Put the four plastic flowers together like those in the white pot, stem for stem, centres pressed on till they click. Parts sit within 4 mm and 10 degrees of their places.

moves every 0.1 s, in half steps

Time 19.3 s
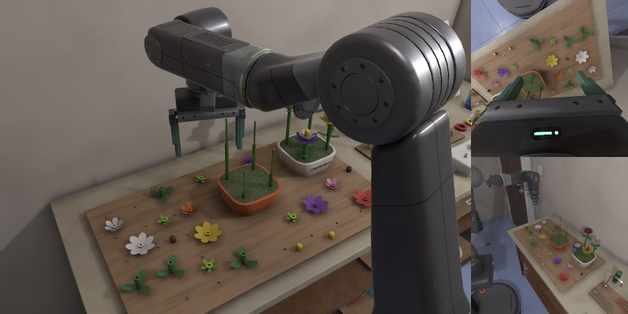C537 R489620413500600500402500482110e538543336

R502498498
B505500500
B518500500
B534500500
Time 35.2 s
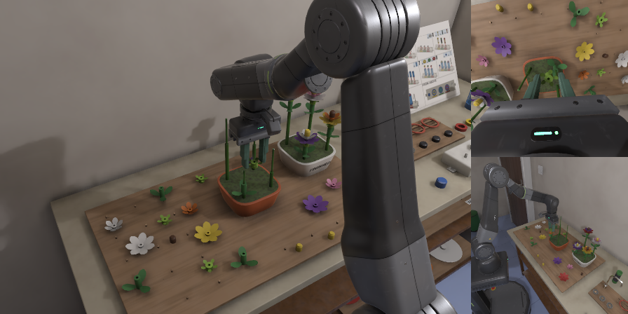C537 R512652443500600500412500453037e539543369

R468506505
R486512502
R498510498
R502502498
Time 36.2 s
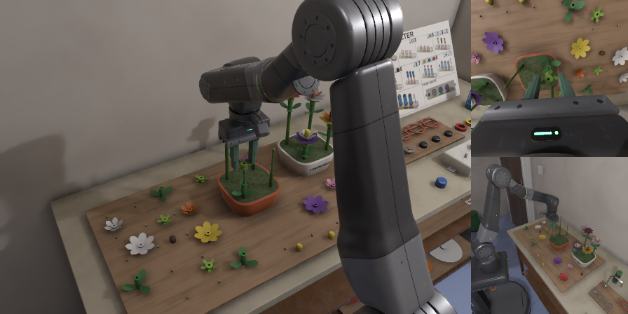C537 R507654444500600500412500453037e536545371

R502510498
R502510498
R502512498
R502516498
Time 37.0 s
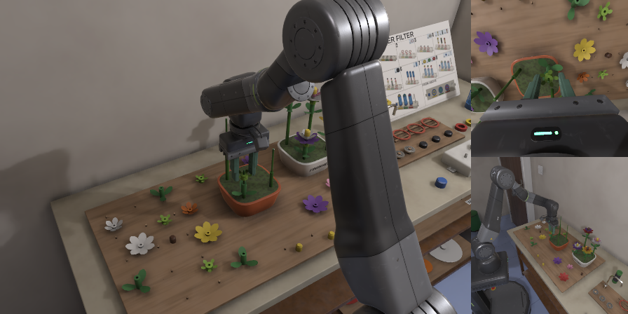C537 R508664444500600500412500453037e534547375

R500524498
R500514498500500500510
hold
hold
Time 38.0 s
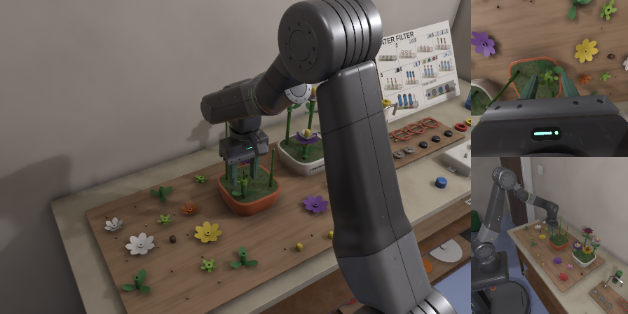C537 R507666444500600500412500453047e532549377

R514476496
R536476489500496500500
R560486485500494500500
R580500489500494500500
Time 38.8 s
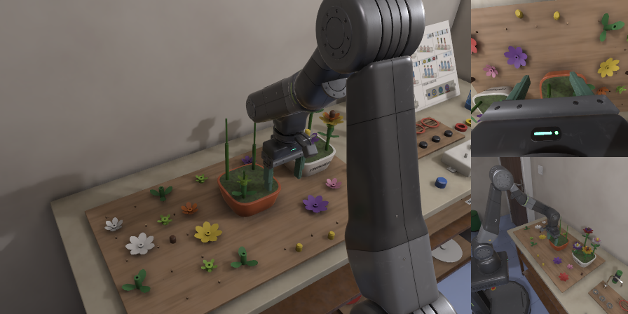C537 R535668443499600500415499448082e544545377

R578550521500496498500
R574556521
R568558521500498500500
R554552517
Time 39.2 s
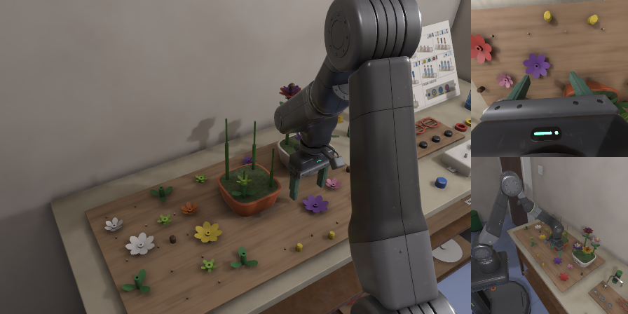C537 R551681448500600499416499446082e549551388

R538544511502498498500
R524532506
R512520502
R504510500
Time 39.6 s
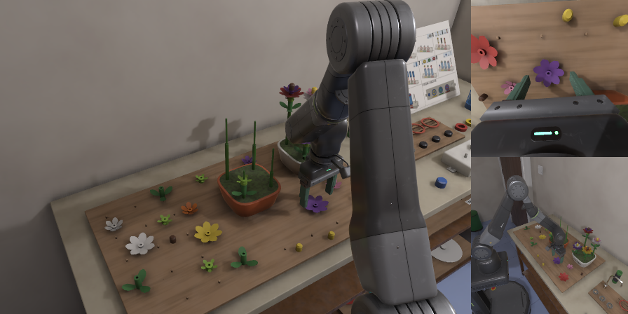C537 R557688450500600500416500445082e551555395

hold
hold
hold
hold
R500506500
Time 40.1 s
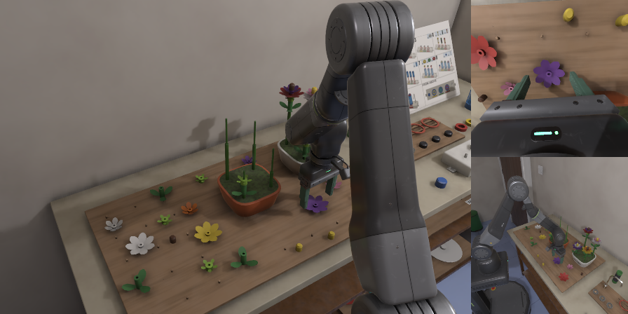C537 R557689450500600500416500445082e551556395

R500514500500498502500
R500518500
R500516498500500500489
R500512498
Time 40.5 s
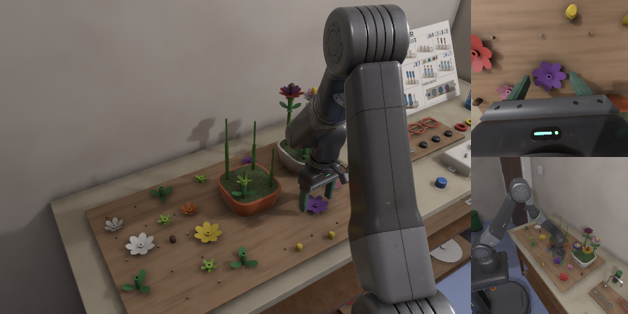C537 R557693450500600500417500445082e551558398

R500506498
R500502498
hold
R500498498500500500496
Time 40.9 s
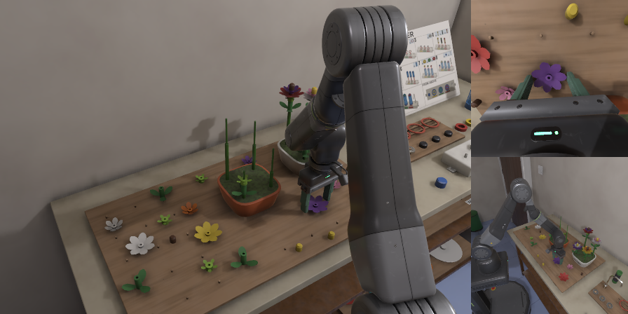C537 R557694450500600500417500445068e550558398

hold
hold
hold
R498476498
R492448494
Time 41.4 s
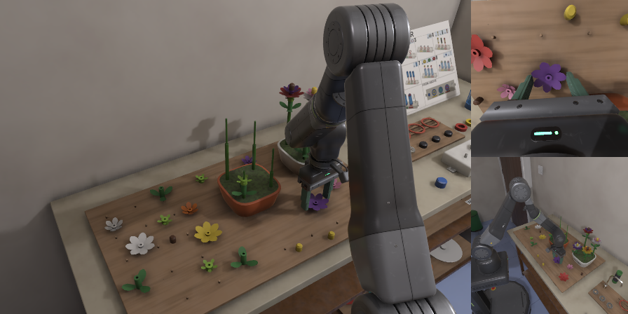C537 R557690450500600500417500445068e551557397

R474430486
R456424481500502500500
R444424477500504500500
R438426473500506500500
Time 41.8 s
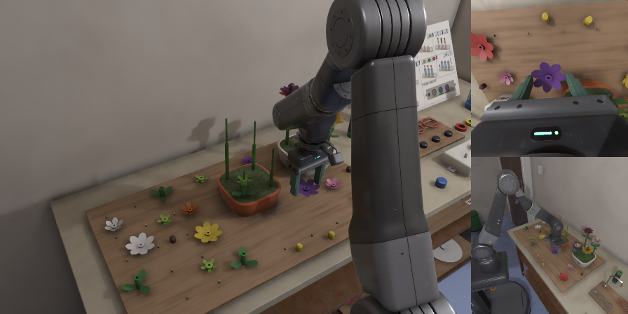C537 R546674446500600500415500447068e549549384

R432430473
R430434477500504500500
R426436481498506500500
R422440485
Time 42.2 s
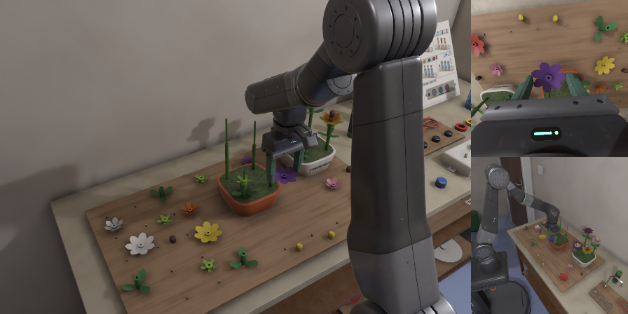C537 R530659441501600500413500450068e545543372

R418450495500504502500
R416462503500504502500
R424478509500504500500
R436494511
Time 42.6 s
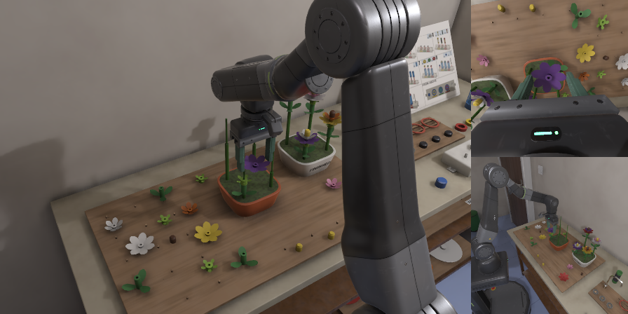C537 R512652443501600500412501452068e540543369

R458504509500502502500
R476504504
hold
R498500498
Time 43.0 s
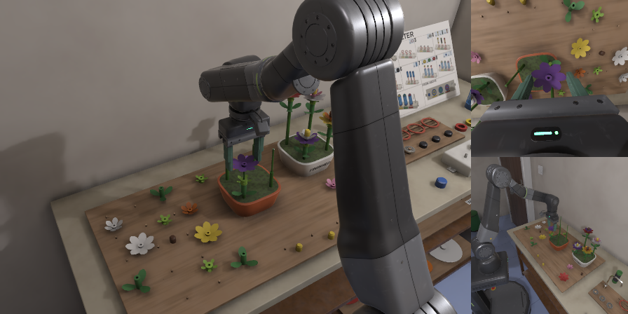C537 R507653444500600500412500453068e536545371

hold
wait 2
R502504498
R502508498
R502510498
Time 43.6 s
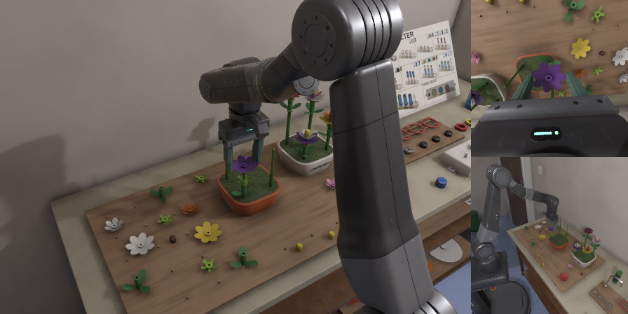C537 R507654444500600500412500453068e536545371

R502510498
R502512498
R502514498
R502520498
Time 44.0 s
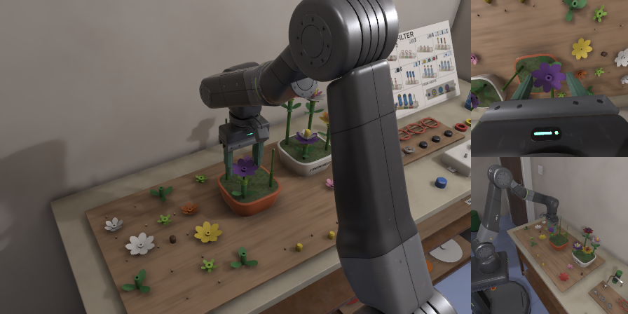C537 R507657444500600500412500453068e535546373

R500526498
R500524498
R502516498500500500510
R502508498
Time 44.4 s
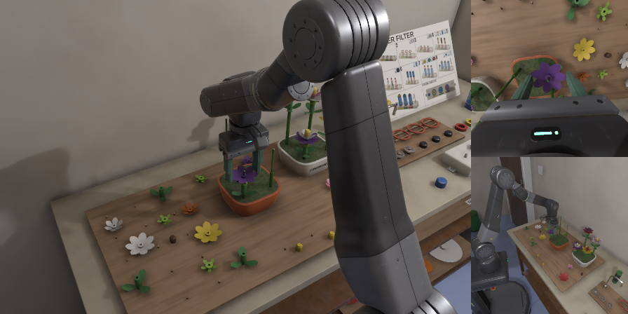C537 R507662444500600500412500453068e534547375

hold
hold
hold
hold
R496486500500500500477
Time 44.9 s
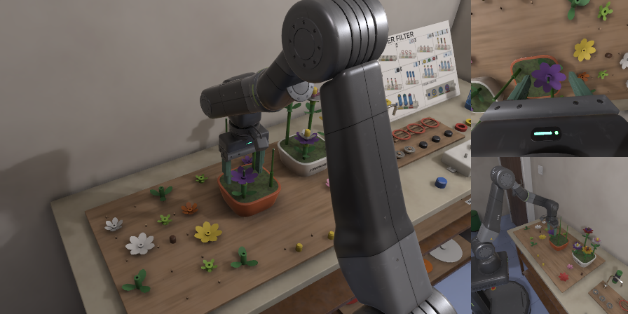C537 R507663444500600500412500453078e533547375

R486474502
R462474505502504500500
R434480509502506500500
R412490503500508500500
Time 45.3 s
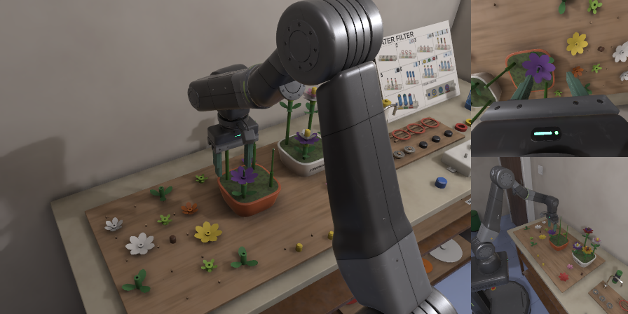C537 R499658445500600501411501455058e530548375

R400500496500512502500
R398512488500514502500
R398522484500514502500
R402532480500514500500
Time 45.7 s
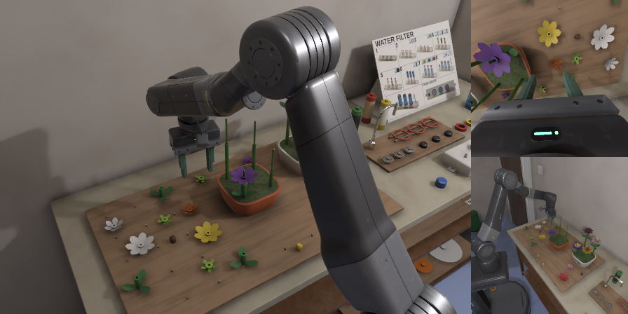C537 R476661444500600500407500464055e518554376

R404538478500514500500
R406540478500516502500
R408542478500516502500
R408544478500514502500
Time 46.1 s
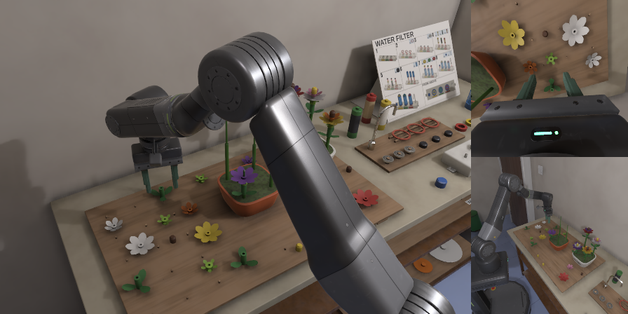C537 R454670439500600500403500476055e505564377

R408544478500514502500
R410546477500516502500
R414548479500514500500
R426546481500512500500
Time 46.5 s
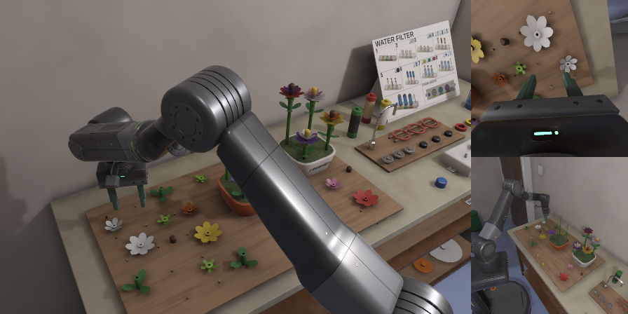C537 R433681434501600500401501487055e491577377

R442540485500510502500
R462528489500506502500
R480518494
R492508496
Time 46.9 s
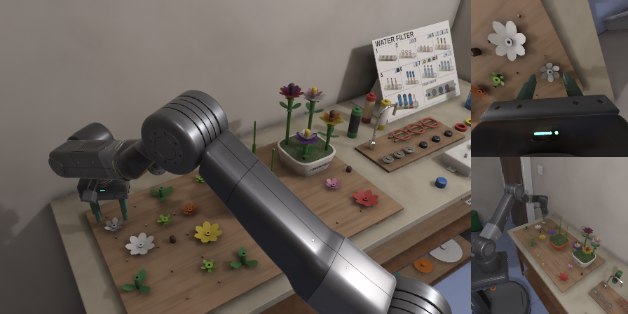C537 R424688432501600500400501492055e484585377

R500502498
hold
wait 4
R504496500
hold
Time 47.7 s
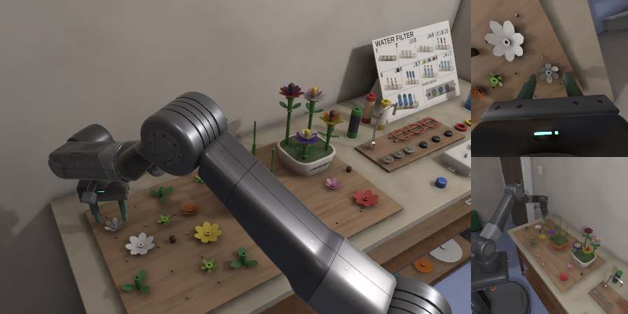C537 R424688432500600500400500492055e484585377

hold
hold
R504508498
R506516496
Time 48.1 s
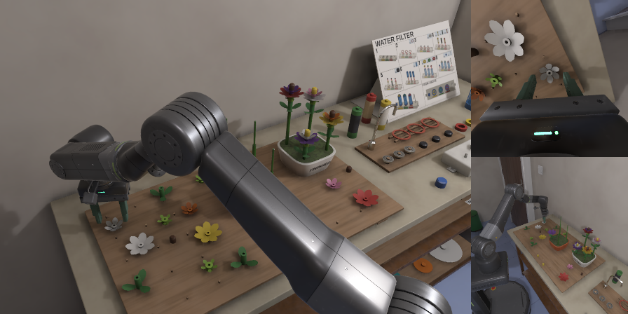C537 R424690432500600500400500492055e484586377

R506518498
R502516498500502500489
R502512498
R502506498
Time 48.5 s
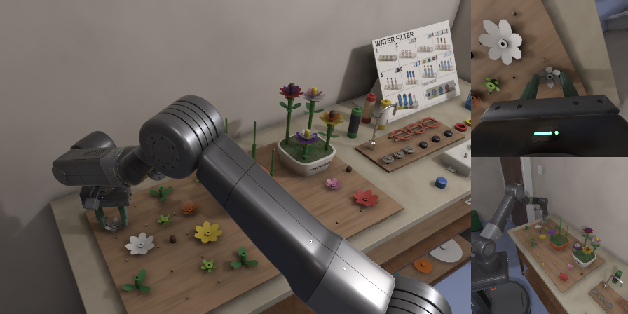C537 R424693432501600500400500492044e483587378

R502500500
hold
hold
R502498498500498502496
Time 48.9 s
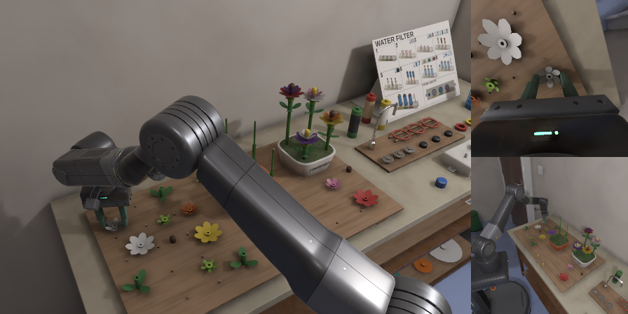C537 R424694432500600500400500492044e483587378

hold
R502498498500500500500
hold
hold
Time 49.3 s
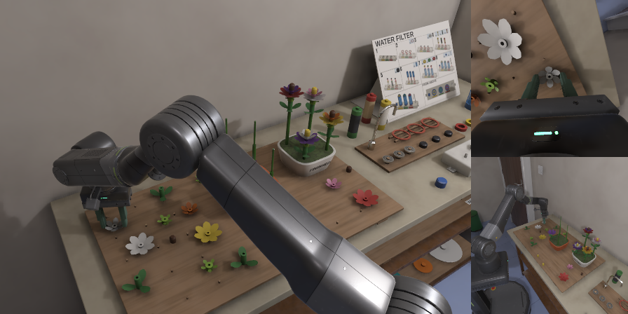C537 R424694432500600500400500492042e483587378

R506468500
R512436500
R534416503
R556416507500498500500
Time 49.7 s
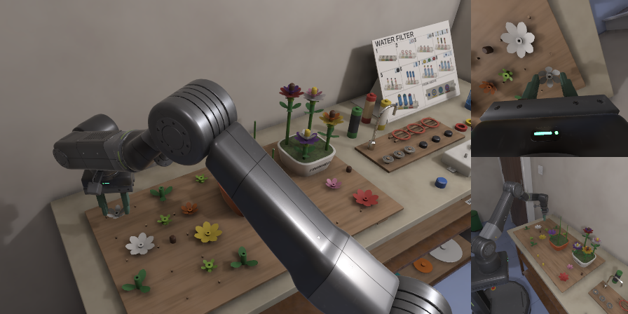C537 R429680433500600500400500492042e488580376

R574422511500496500500
R584432511500496500500
R592440510500496500500
R596446510500496498500
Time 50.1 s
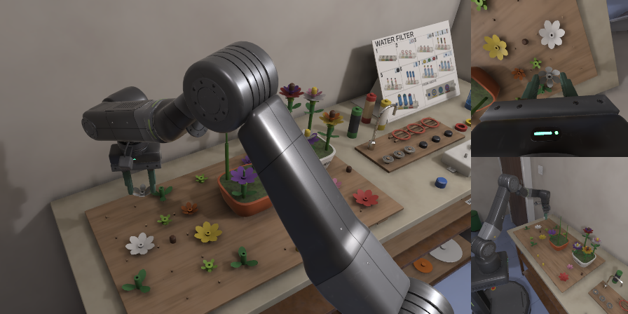C537 R448666435499600500401499488042e501565375

R598452512500496498500
R598458514500496500500
R602462514500496500500
R604464512500496498500
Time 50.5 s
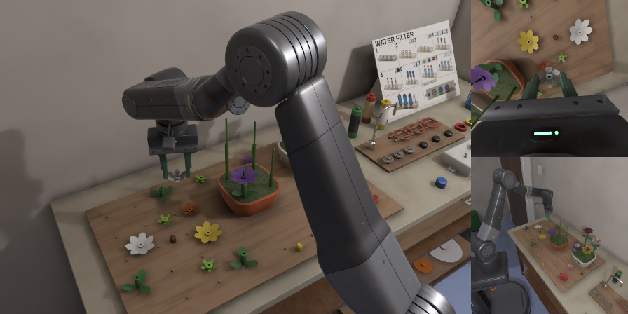C537 R470657439499600500401499485042e516554373

R604468512500496498500
R604474512500496500500
R606478514500496500500
R604482514
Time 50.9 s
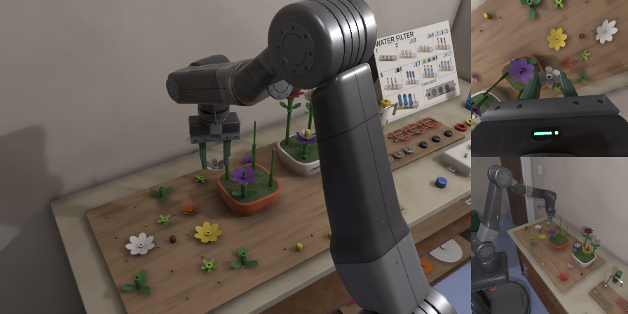C537 R493652442499600500402499482042e529547371

R592492512500498498500
R576500509
R550508505
R528512502
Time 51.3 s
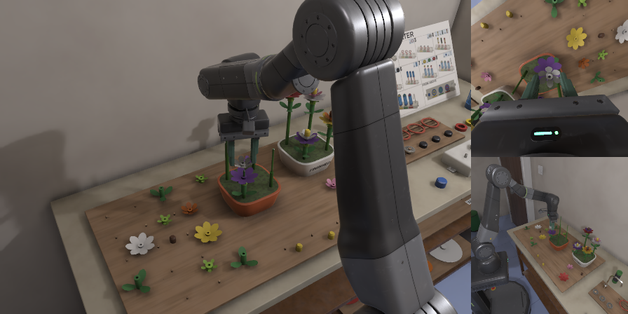C537 R507652444500600499402500481042e536545371

hold
R502502498502500500500
R500498498
R502498498
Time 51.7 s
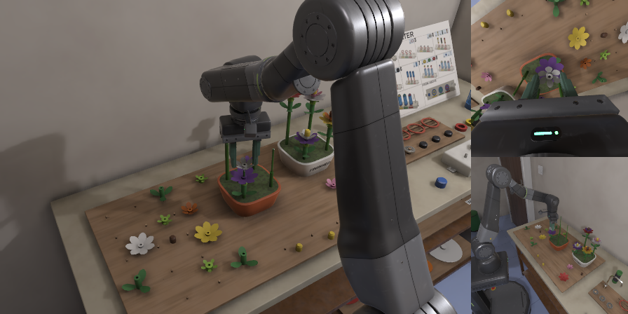C537 R508653444500600500402500481042e536545371

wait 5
R500500498
hold
hold
hold
R502502500
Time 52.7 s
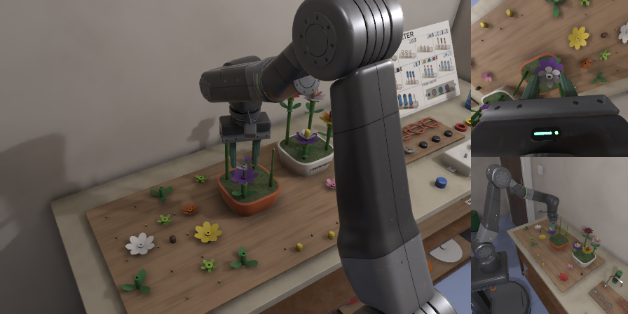C537 R508653444500600500402500481042e536545371

R500508500
R500510500
R500510500
R502510498
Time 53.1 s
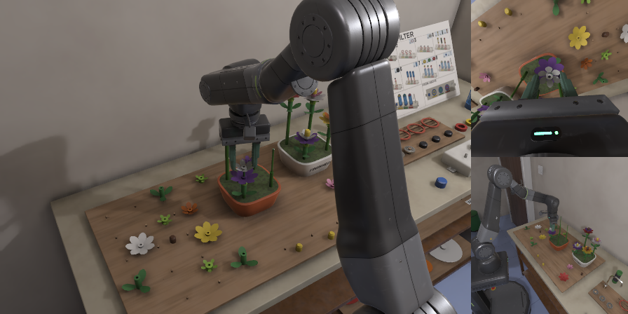C537 R507656445500600500402500481042e535546372

R502510498
R502506498
hold
hold
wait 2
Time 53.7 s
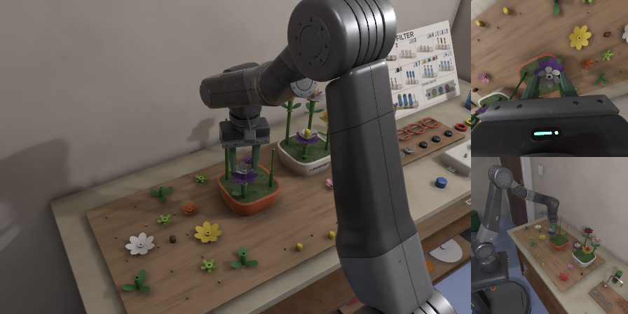C537 R508657445500600500402500481042e535546373

R502506498
R502514498
R500514498
R500508498500500500510
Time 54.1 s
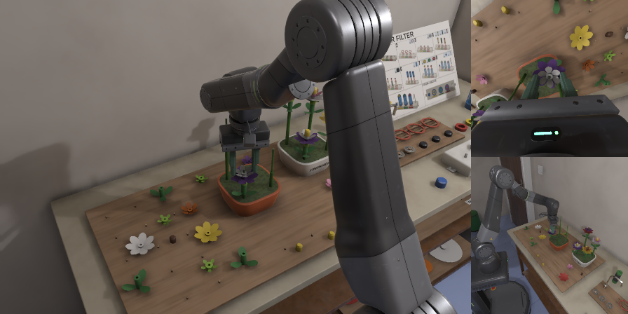C537 R508660445500600500402500481042e534547374

hold
R502500498
hold
hold
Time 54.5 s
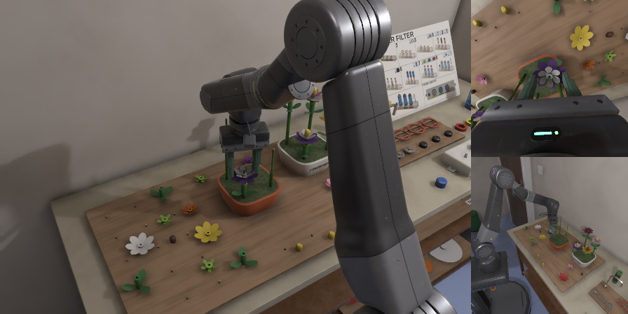C537 R508660445500600500402500481053e534547375

hold
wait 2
R504482496500500500476
R508466492
R526470476
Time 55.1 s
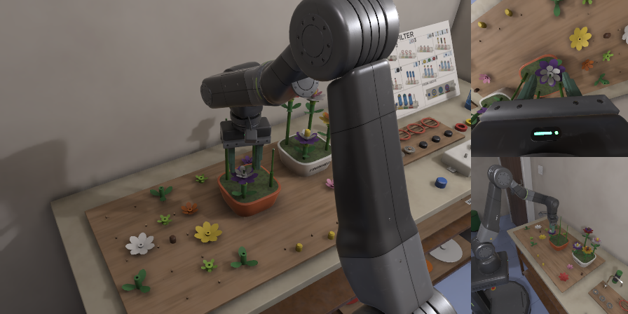C537 R509656443500600500402500481048e535546372

R543486459
R559504445
R569518435
R571532433
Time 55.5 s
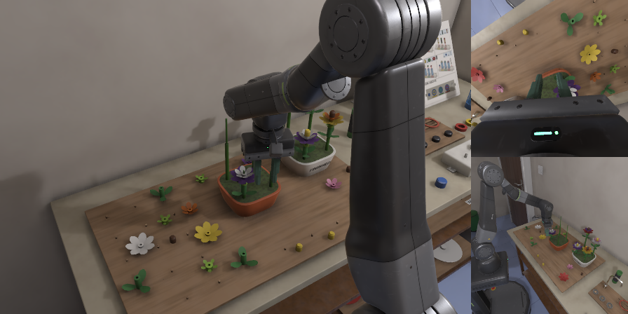C537 R522658431500600500402500481029e543540364

R567540437
R563550441
R559558443
R551570451
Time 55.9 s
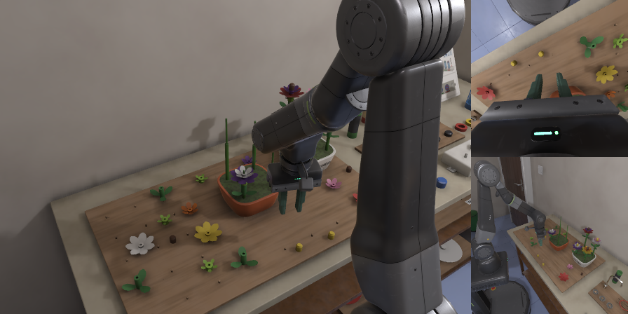C537 R536670418500600500402500481029e547539361

R541576461
R528572474
R516562484
R508542492
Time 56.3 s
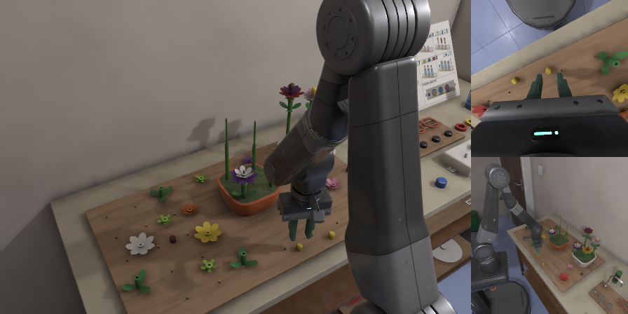C537 R541686413500600500402500481029e543543371

R502524498
R500510498
hold
R502500498
hold
